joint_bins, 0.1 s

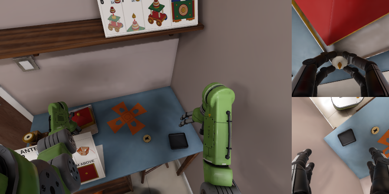R joints -3 -22 70 77 104 164 29, 468 -181 1070, 12 -2 -99, 18 98 0, 126, tips 18 -74 147, 18 74 147, -18 74 147, -18 -74 147. L joints 40 28 18 28 147 96 -152, 438 523 808, -13 -1 -99, 10 -99 0, 9, tips 19 10 145, 18 -15 146, -18 -19 145, -18 15 146. Torso joints 832. Base. Camera 110 13 1674, 64 9 -77, 14 -99 0

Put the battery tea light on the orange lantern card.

128 128 128 128 128 128 128 255 128 128 128 128 128 128 128 128 128 128 128 128 128 121 138 132 124 138 123 1 128 128 128 128 128 128 128 128 128 128 127 127 128 128 128 128
